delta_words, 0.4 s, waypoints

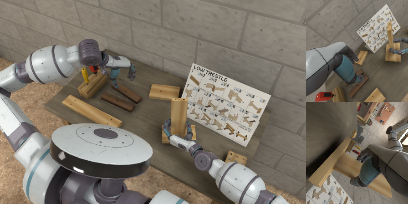R 80 1097 766, 5 6 100, -100 0 5, 68, tips 22 15 153, 30 103 154, 6 103 154. L -179 892 881, 0 100 0, -78 0 -63, 60, tips 21 -18 153, 30 -98 155, 6 -99 155. Base. Camera 1222, -3 77 64, 100 4 0

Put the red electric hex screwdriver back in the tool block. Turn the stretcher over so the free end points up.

R down 7 away 1 tipaway 1 close 15t503554484i500463492m501479495 L right 0 open 1t500500500i500500500m500500500
